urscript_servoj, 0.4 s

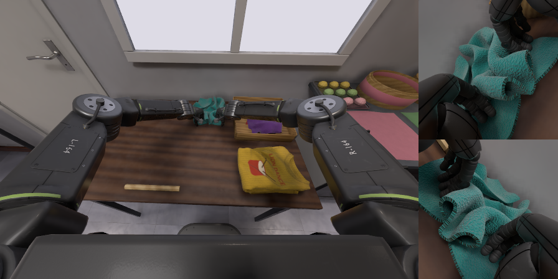R joints 83 17 -118 65 56 -29 61, 659 -59 774, 7 2 -100, 95 31 7, 37, tips 12 12 105, 18 62 106, 4 62 105, -11 63 103, -24 64 92. L joints 84 16 -120 64 60 -25 53, 659 56 774, 7 -3 -100, -91 40 -8, 37, tips 12 -13 104, 18 -61 105, 4 -63 105, -11 -63 103, -23 -63 92. Torso joints 677. Base. Head 0 54. Camera 124 0 1338, 59 0 -81, 0 -100 0
servoj([1.4504, 0.2908, -2.0649, 1.1319, 0.9698, -0.5128, 1.0649]) # right
rq_move(137) # right
set_thumb([0.012, 0.012, 0.105]) # right
set_index([0.018, 0.062, 0.106]) # right
set_middle([0.004, 0.062, 0.105]) # right
set_ring([-0.011, 0.063, 0.103]) # right
set_little([-0.024, 0.064, 0.092]) # right
servoj([1.4612, 0.2879, -2.0943, 1.1159, 1.0533, -0.4325, 0.9319]) # left
rq_move(139) # left
set_thumb([0.012, -0.013, 0.104]) # left
set_index([0.018, -0.061, 0.105]) # left
set_middle([0.004, -0.063, 0.105]) # left
set_ring([-0.011, -0.063, 0.103]) # left
set_little([-0.023, -0.063, 0.092]) # left
set_torso([0.677])
set_base([0.000, 0.000, 0.0000])
set_head([0.0016, 0.9409])

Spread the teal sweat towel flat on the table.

servoj([1.4425, 0.2831, -2.0664, 1.1133, 0.9776, -0.5044, 1.0554]) # right
rq_move(212) # right
set_thumb([0.013, 0.030, 0.102]) # right
set_index([0.018, 0.049, 0.104]) # right
set_middle([0.004, 0.053, 0.104]) # right
set_ring([-0.011, 0.051, 0.102]) # right
set_little([-0.024, 0.053, 0.092]) # right
servoj([1.4530, 0.2794, -2.0965, 1.0957, 1.0643, -0.4231, 0.9200]) # left
rq_move(223) # left
set_thumb([0.012, -0.021, 0.105]) # left
set_index([0.018, -0.054, 0.105]) # left
set_middle([0.004, -0.055, 0.105]) # left
set_ring([-0.011, -0.055, 0.103]) # left
set_little([-0.023, -0.057, 0.092]) # left
set_base([0.000, 0.000, -0.0002])
set_head([0.0045, 0.9404])
